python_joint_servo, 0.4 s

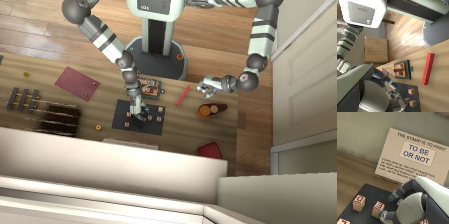R joints 116 8 49 96 29 24 18, 581 45 47, 13 51 -85, 98 -19 4, 13, tips 12 21 104, 12 57 105, 5 36 62, -8 33 55. L joints 149 41 6 91 -16 -70 -136, 487 262 172, 38 -30 -87, 61 79 0, 13, tips 12 -21 104, 13 -58 105, 6 -36 62, -9 -34 55. Torso joints 588. Base. Camera 857 101 1026, -30 4 -95, -14 99 8
right.servo_j([2.019, 0.132, 0.853, 1.683, 0.506, 0.411, 0.313])
right.gripper.move(0.013)
right.move_thumb(0.012, 0.021, 0.104)
right.move_index(0.012, 0.057, 0.105)
right.move_middle(0.005, 0.036, 0.062)
right.move_ring(-0.008, 0.033, 0.055)
left.servo_j([2.599, 0.713, 0.104, 1.583, -0.272, -1.216, -2.378])
left.gripper.move(0.013)
left.move_thumb(0.012, -0.021, 0.104)
left.move_index(0.013, -0.058, 0.105)
left.move_middle(0.006, -0.036, 0.062)
left.move_ring(-0.009, -0.034, 0.055)
torso.move(0.588)
base.move(0.000, 0.000, 0.000)

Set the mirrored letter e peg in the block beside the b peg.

right.servo_j([1.970, 0.078, 0.851, 1.629, 0.510, 0.431, 0.330])
right.move_thumb(0.013, 0.021, 0.104)
right.move_middle(0.006, 0.036, 0.061)
right.move_ring(-0.008, 0.034, 0.054)
left.move_thumb(0.013, -0.022, 0.104)
